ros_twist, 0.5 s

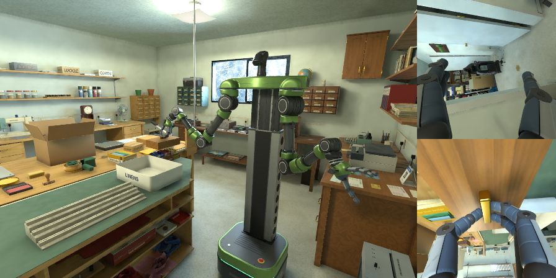R 240 -750 211, 42 2 -91, -5 100 0, 9, tips 0 -14 143, 12 13 145, -12 13 145. L 369 635 197, 55 78 -31, -18 -25 -95, 126, tips 0 75 145, 12 -74 147, -12 -74 147. Base. Camera 1443 619 587, -78 -58 -22, -60 80 1

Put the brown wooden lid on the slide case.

right_twist: {linear: {x: -0.006, y: -0.003, z: -0.041}, angular: {x: 0.00, y: 0.00, z: 0.00}}
right_gripper: {position: 0.000}
right_thumb: {thumb_x: 0.000, thumb_y: 0.000, thumb_z: 0.000}
right_index: {index_x: 0.000, index_y: 0.000, index_z: 0.000}
right_middle: {middle_x: 0.000, middle_y: 0.000, middle_z: 0.000}
left_twist: {linear: {x: -0.001, y: 0.000, z: 0.000}, angular: {x: 0.00, y: 0.00, z: 0.00}}
left_gripper: {position: 0.126}
left_thumb: {thumb_x: 0.000, thumb_y: 0.000, thumb_z: 0.000}
left_index: {index_x: 0.000, index_y: 0.000, index_z: 0.000}
left_middle: {middle_x: 0.000, middle_y: 0.000, middle_z: 0.000}
cmd_vel: {linear: {x: 0.000, y: 0.000}, angular: {z: 0.000}}
